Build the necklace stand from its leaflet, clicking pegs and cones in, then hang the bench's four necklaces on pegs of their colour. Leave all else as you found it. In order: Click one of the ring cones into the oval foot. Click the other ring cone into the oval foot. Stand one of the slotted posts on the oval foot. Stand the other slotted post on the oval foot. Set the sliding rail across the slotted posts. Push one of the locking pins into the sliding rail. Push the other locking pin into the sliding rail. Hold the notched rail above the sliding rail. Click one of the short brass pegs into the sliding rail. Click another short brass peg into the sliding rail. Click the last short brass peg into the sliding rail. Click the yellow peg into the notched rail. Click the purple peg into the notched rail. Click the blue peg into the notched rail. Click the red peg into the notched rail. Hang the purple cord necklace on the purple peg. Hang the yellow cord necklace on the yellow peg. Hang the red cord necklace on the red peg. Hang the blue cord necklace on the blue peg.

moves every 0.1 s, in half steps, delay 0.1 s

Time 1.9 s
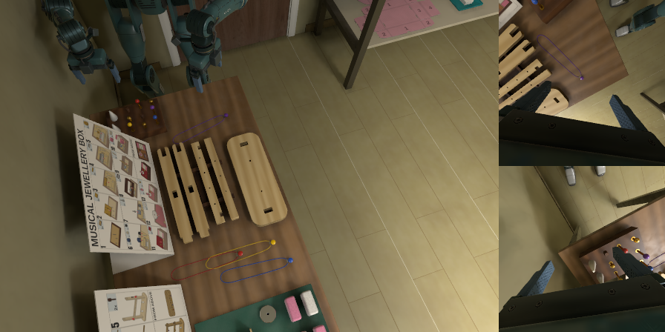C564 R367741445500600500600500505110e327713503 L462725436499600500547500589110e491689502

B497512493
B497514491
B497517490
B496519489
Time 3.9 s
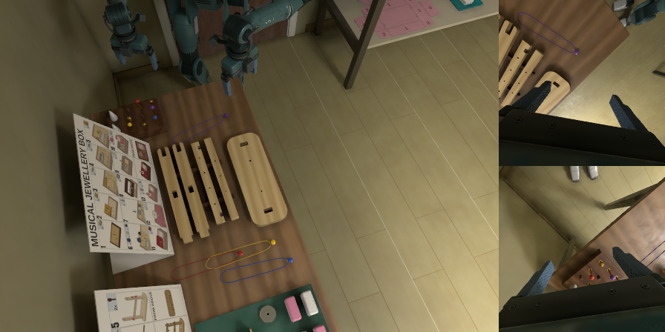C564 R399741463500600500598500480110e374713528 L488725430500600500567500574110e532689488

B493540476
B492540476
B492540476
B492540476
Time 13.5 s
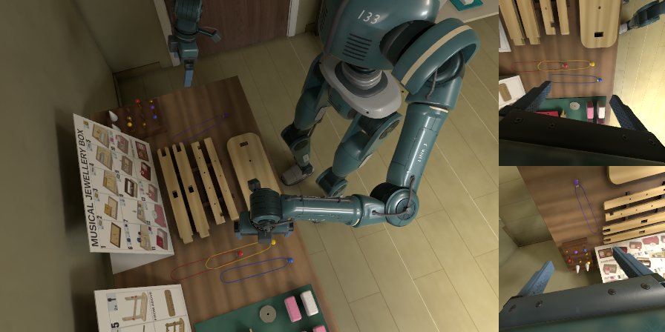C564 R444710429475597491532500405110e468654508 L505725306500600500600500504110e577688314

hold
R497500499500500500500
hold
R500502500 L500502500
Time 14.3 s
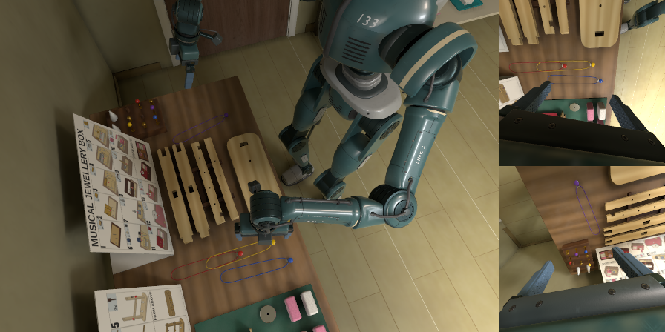C564 R444713429475597492532500405110e468657508 L505729306500600500600500504110e577691314

R500552500e500544500 L500552500e501544502
R500544500e500540500 L500544500e500540500
R500540500e500540500 L500540500e500540500
R500538500e500540500 L500538500e500540500
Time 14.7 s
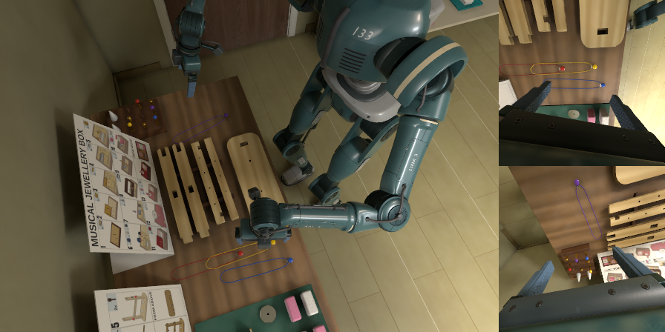C564 R444724429475597492532500405110e468666508 L505740306500600501600500504110e578701314

R500542500e500542500 L500542500e500540500
R500540500e500540500 L500540500e500540500
R500540500e500540500 L500540500e500540500
R500536500e500538500 L500538500e500540500
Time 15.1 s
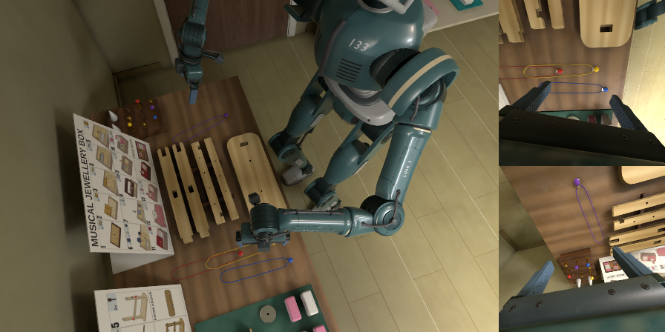C564 R444734429475597492532500405110e468678508 L505750306500600501600500504110e578712314

R500538500e500540500 L500538500e500540500
R500536500e500538500 L500534500e499538498
R500526500e500534500 L500526500e499534496
R500512500 L500512500e499520498
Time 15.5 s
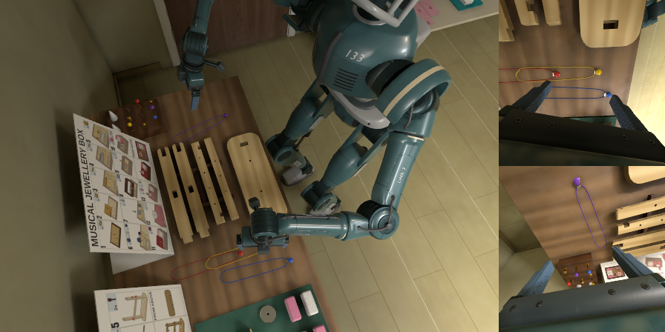C564 R444741429475597492532500405110e468684508 L505757306500600501600500504110e577718314

hold
hold
hold
hold
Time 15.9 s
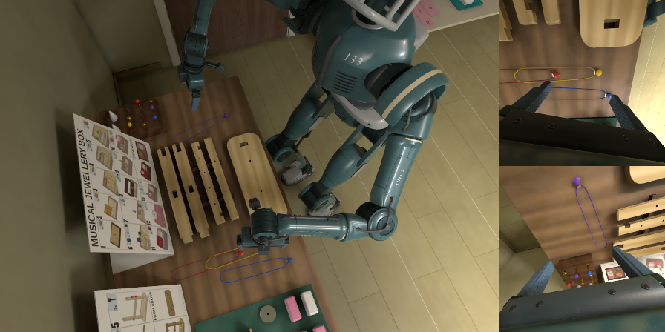C564 R444741429475597492532500405110e468686508 L505757306500600500600500504110e577720314

hold
B507500500
B520502501
B536503502
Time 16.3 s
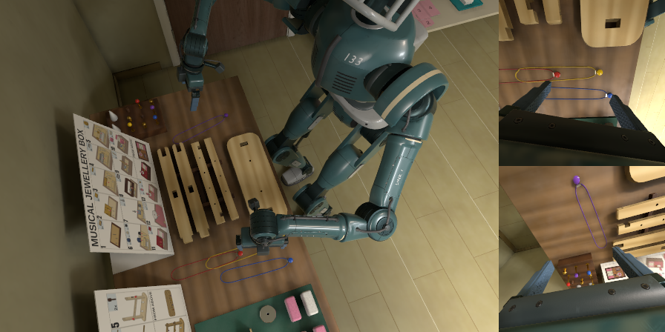C564 R442741428475596492532500405110e467686508 L503757306499600500600501504110e577721313

B547504502
B552505502
B549505502
B540504502
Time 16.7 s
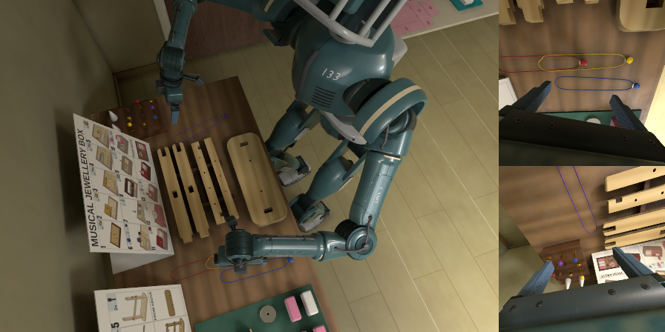C564 R424742412476597492532500405110e447686492 L486758290500600501600500505110e559721298

B526502501
hold
hold
hold
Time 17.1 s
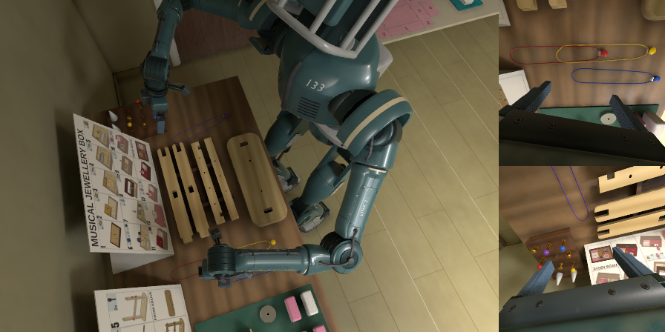C564 R418742408476597492533500405110e442686487 L480758286500600501600500505110e553721294

hold
hold
hold
R496500501500500500460 L503498501500502500500
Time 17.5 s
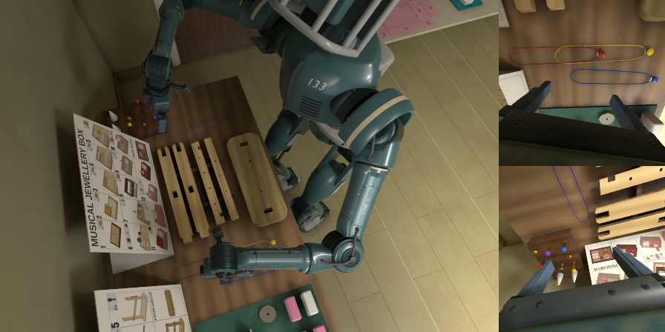C564 R419742408475597492533500405110e442686488 L481757286500600500600500505110e554721295

R478502511499504498460 L516486507499512503500e523490487
R455504522500510496460 L531470513500524504500e544476474
R434504535501516491460 L547454520503534501500e552456464
R419508541500520489460 L558446527505542496500e553438460
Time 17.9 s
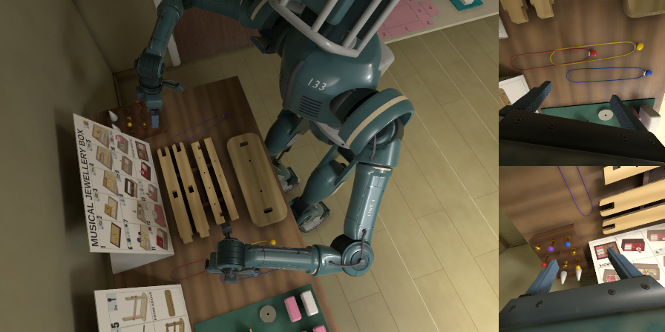C564 R410742412479597494526499403082e443686489 L487751289498600501599502489110e561715290

R413512545500524489463 L564440531503540497500e558430462
R413516545501528487500 L567438534502532499500e561430469
R412518539500532485500 L568438536498528501500e559448481
R410522529500534483500 L568440536496526501500e556460489
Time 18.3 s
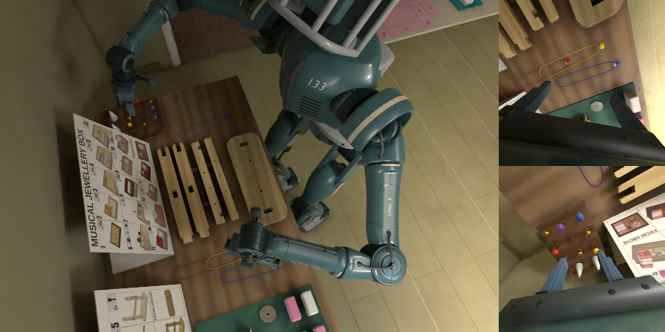C564 R393745421487599497508498400051e442687487 L500740295499600502594501466110e571704284

R412522516502532484500 L565442534494524502500e555458491
R417522503501530487500 L563442533491522504500e554454494
R435524498501522491500 L560444532489520504500e547460499
R456524498502514495500 L556448532489520504500e546468501
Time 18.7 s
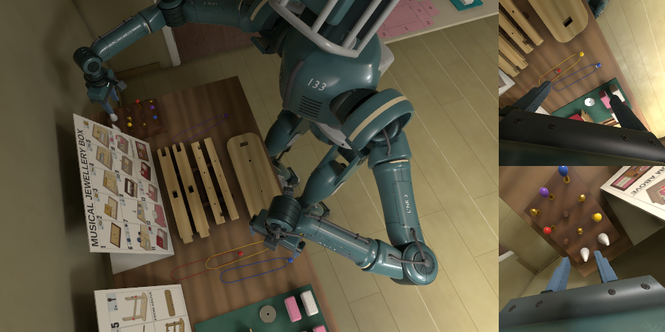C564 R375750424498600499485499401045e437689472 L514727303496600495586501450110e583695282

R476516499501508497500 L544456525489516504500
L531468518491510504500
L517482510496506501500
hold
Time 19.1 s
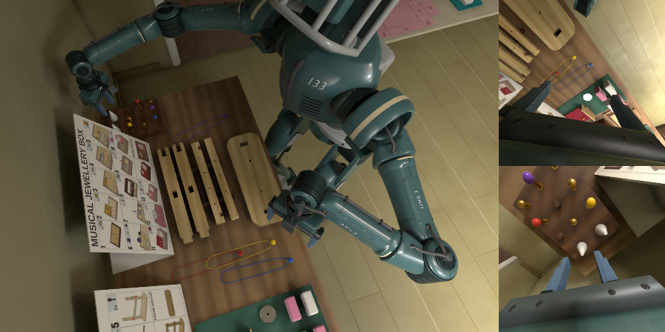C564 R371753424500600500480500402045e435690462 L523719308492599488580500440110e591689282

R499500498
L500500500
hold
hold
R500518500
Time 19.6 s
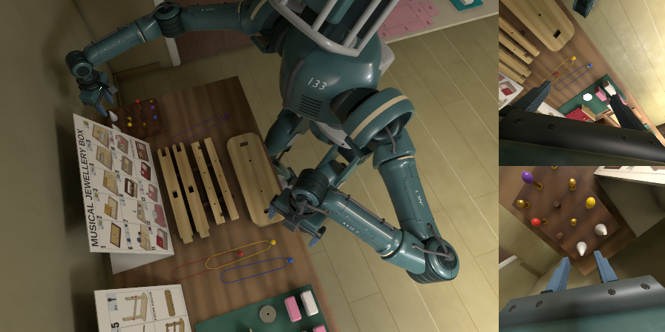C564 R370753424500600500480500402045e435690462 L523719308492599489580500440110e591689282

R500538500
R500546500
R500544500500500500460
R500538500500500500460
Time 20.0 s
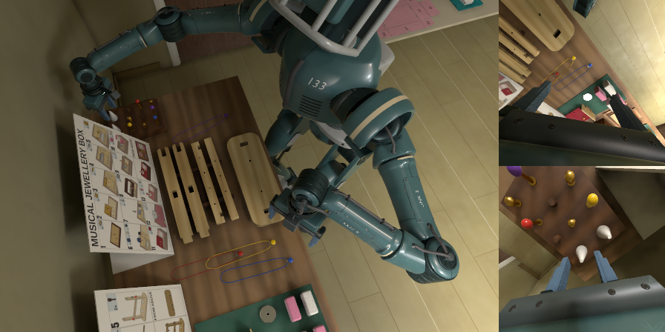C564 R370760424500600500480500402045e435693461 L523719308492599489580500440110e591689282

R500532500500500500460
R500518500500500500467
hold
hold
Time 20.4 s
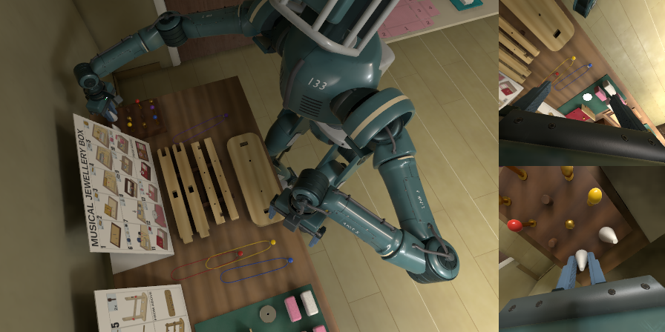C564 R370765424500600500480500402021e436696458 L523719308492599489580500440110e591689282

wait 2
R501480502
R503456501
R514436499500492504500
R532432494497480508500
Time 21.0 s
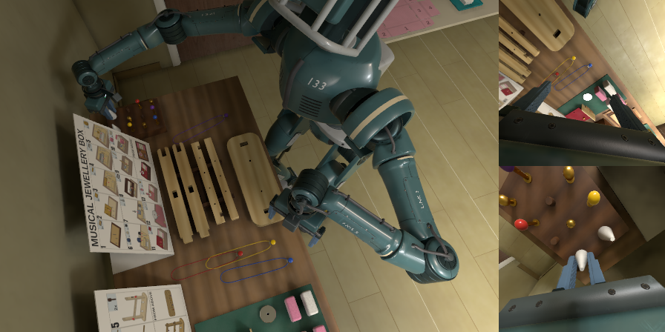C564 R371761424500600500480500402021e436694461 L523719308492599489580500440110e591689282

R554434489497470508500
R572436480497466508500
R585448471497464508500e515476561
R590464460498464505500e512480541
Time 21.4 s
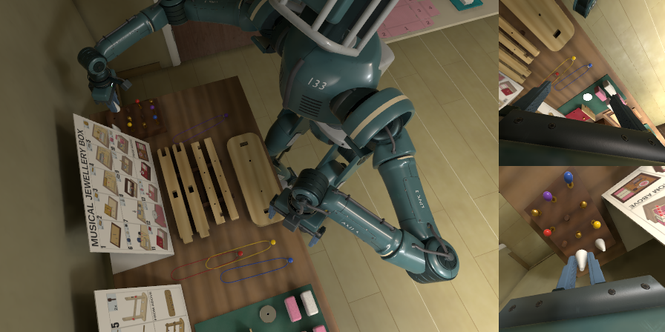C564 R381746421494600497500497400021e438689476 L523719308492599489580500440110e591689282

R593480452499466503500
R594492450500468500500
R593500448502470499500
R595506445501468497500
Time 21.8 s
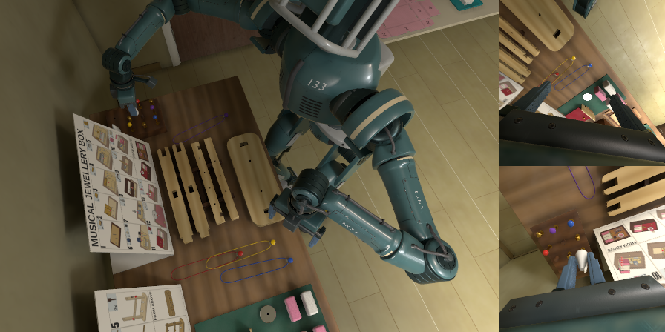C564 R404741410491599494528497404021e440686482 L523719308492599489580500440110e591689282

R595510447500468496500
R594512450502468495500
R594512450503468497500e489502466
R594514450503468497500
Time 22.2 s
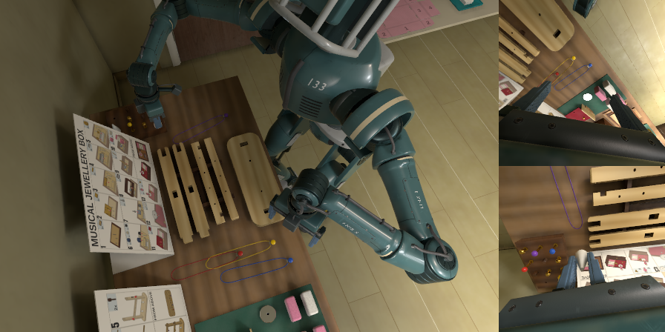C564 R422743400495600494548497412021e438688478 L523719308492599489580500440110e591689282

R594512450502468495500
R595514452502468495500
R593512452503468497500
R593512452503468497500
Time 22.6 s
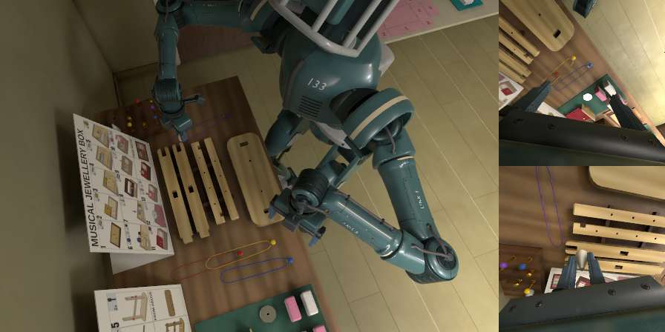C564 R443746390499600495567497426021e436690468 L523719308492599489580500440110e591689282

R592510451503468497500e495506422
R594510450502468499500
R593510448502468499500
R592510449504470499500
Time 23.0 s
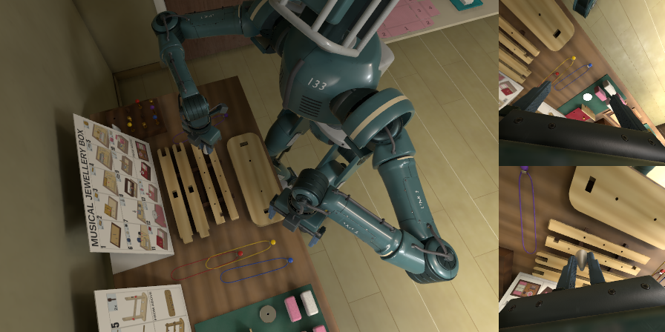C564 R463748379501600497583498445021e435692451 L523719308492599489580500440110e591689282

R589508448502472499500
R590506445500476500500
R590506445501478502500e533504403
R587506444501480502500e540500405
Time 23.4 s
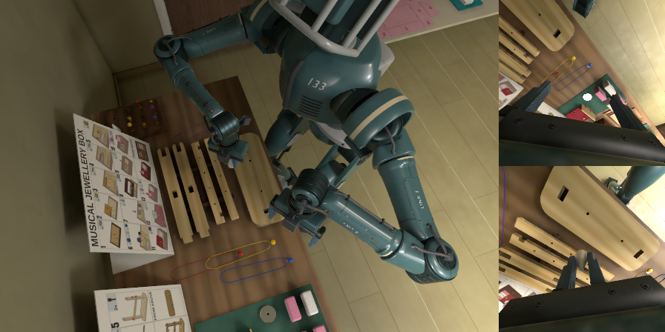C564 R486750366501600499594498465021e441695424 L523719308492599489580500440110e591689282

R584506445501480502500
R575508451500482500500
R548522468500488500500
R521534487
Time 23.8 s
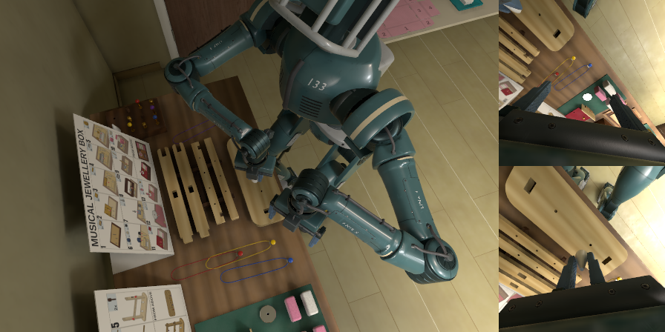C564 R502751356500600500598500478021e449696410 L523719308492599489580500440110e591689282

R506526498
hold
hold
hold
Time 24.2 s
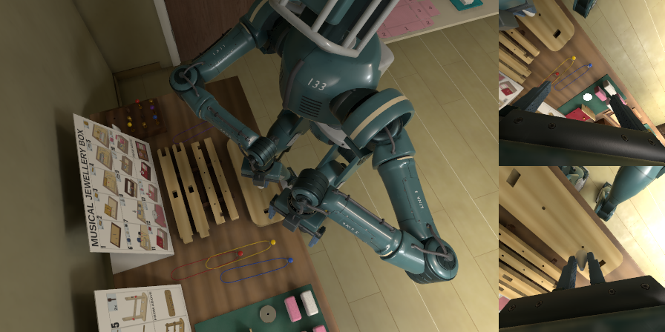C564 R505756354500600500598500480021e451698408 L523719308492599489580500440110e591689282

R503518501498500501500
R504536505496500501500
R503538503
R502530499498500501500
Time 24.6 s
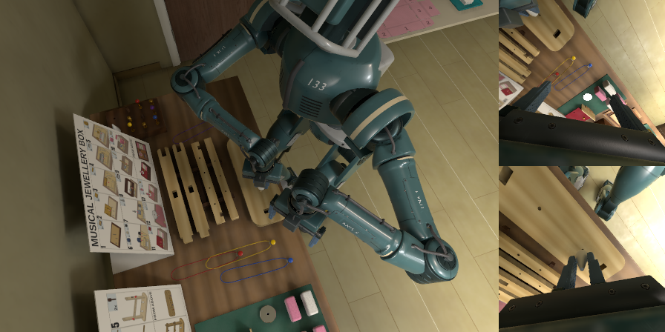C564 R505762355499600499598500480021e452701408 L523719308492599489580500440110e591689282

R500524496
R497520493
R498520494
R500522500
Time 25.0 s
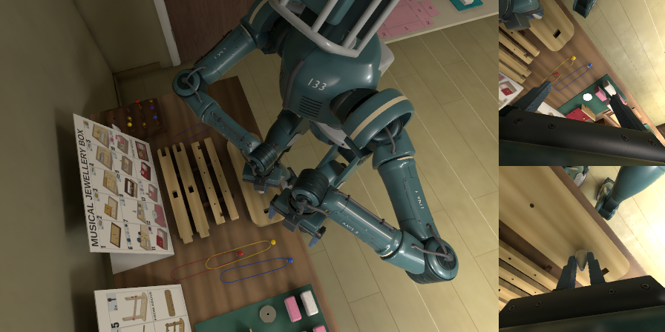C564 R505766354499600498598500480021e453703408 L523719308492599489580500440110e591689282

R500516500
hold
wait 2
R499512503
R500522504
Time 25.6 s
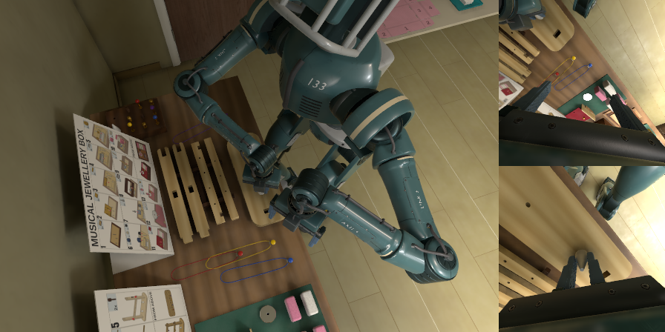C564 R505768354500600498598500480021e453705409 L523719308492599489580500440110e591689282

R498530505
R498538507
R498540507
hold
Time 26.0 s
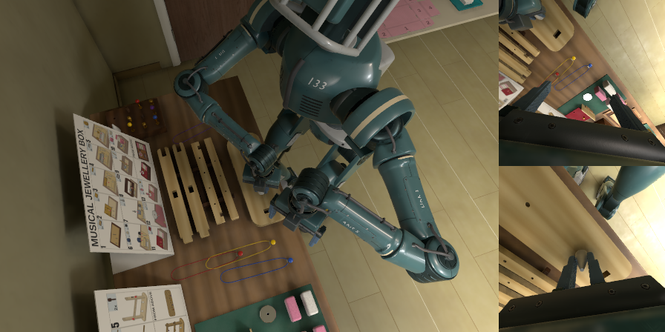C564 R505768354500600497598500480021e453705409 L523718308492599489580500440110e591689282

hold
R498530505
R500518504
R499510503e502496495
R500502500503500501519
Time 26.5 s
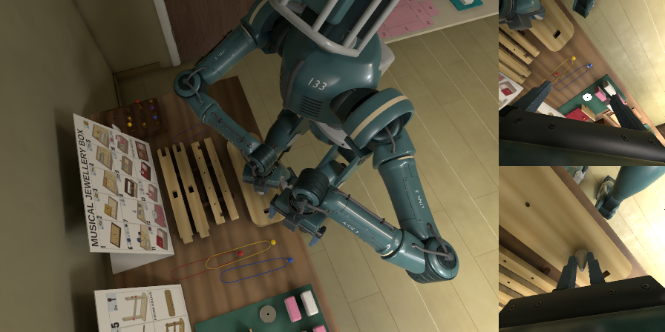C564 R505768354500600497598500480021e453705409 L523719308492599489580500440110e591689282

R500500500
hold
hold
hold
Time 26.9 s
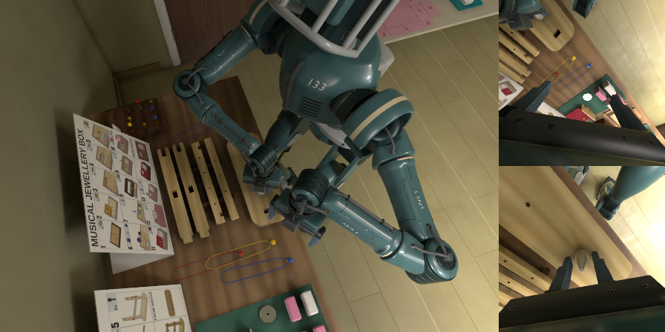C564 R505768354499600498598500480040e453704408 L523719308492599489580500440110e591689282

hold
R500474500
R498448501500500500505
R488434507
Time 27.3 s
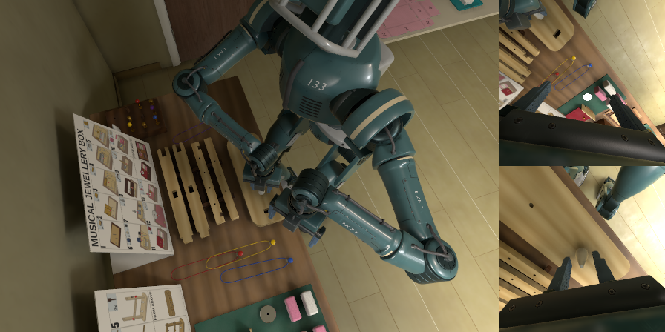C564 R505764354499600498598501480040e453703408 L523719308492599489580500440110e591689282

R474432517
R449446533502498499500
R426466547502496499500
R413478552500496500500
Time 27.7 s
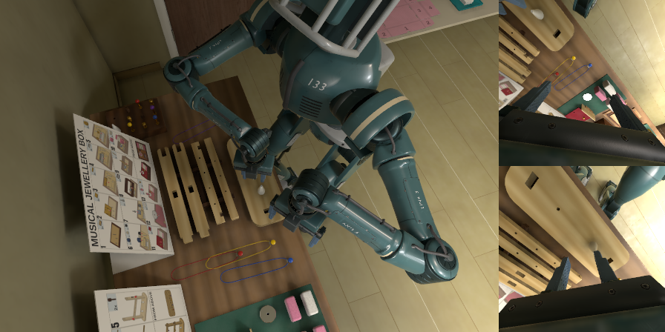C564 R497752359499600498598500481045e447696413 L523719308492599489580500440110e591689282

R408484551500494500500e458480590
R408488549500494500500e466478589
R410490549500494500500e473484590
R408492549502494499500e481488587
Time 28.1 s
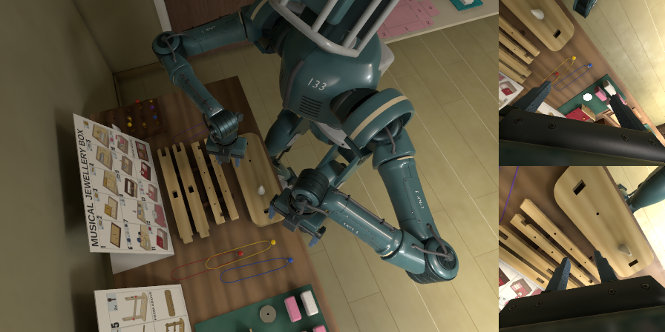C564 R474748371499600498599500486045e436691438 L523719308492599489580500440110e591689282

R408492549502494499500e486486585
R407494548500494500500e493488580
R409494547500492500500e498490576
R410494549501492502500e501486568
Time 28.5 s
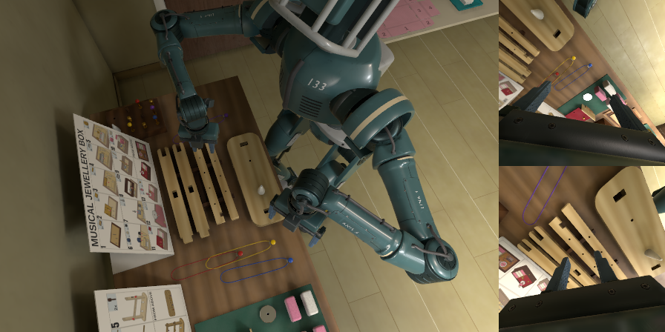C564 R454746382500600498600500491045e434688456 L523719308492599489580500440110e591689282

R408494549501492502500
R407494548500492500500
R406494546500490500500
R406496546501490502500
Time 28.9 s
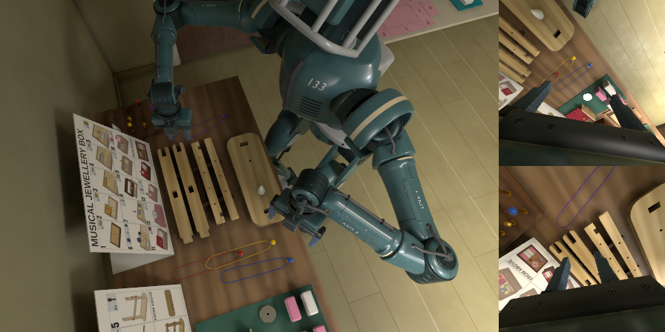C564 R436745391500600498600500496045e435687466 L523719308492599489580500440110e591689282

R406496546501490502500
R406498546502490499500
R406500544502488499500
R405500542500488500500e500490504
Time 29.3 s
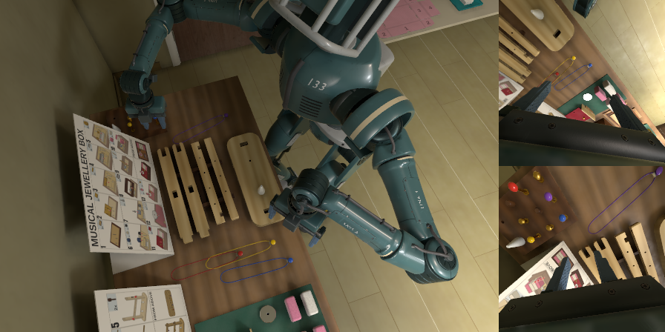C564 R415744401501600499600499504045e437686474 L523719308492599489580500440110e591689282

R404502540499486503500 Le500498500
R402506535499484503500
R401514528501482502500
R407526515503480501500
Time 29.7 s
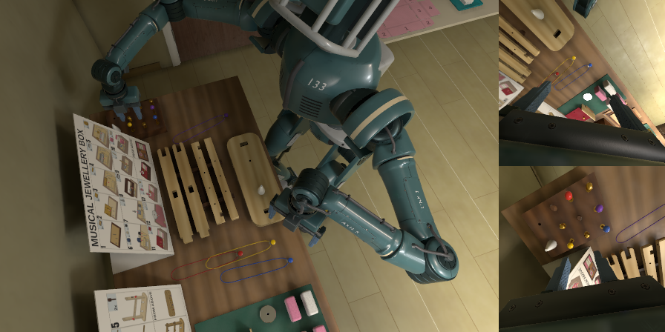C564 R391746410500600499599500517045e436685471 L523719308492599489580500440110e591689282

R417534503501478502500
R435534493501480502500
R453528491501484502500
R477516492
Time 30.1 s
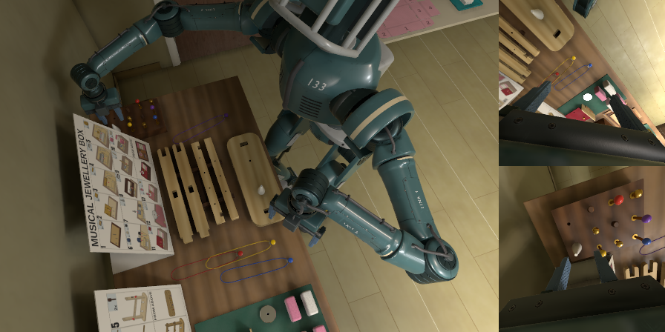C564 R378752410501600500596499529045e435688461 L523719308492599489580500440110e591689282

R494506496
hold
R499500498500500500500
hold
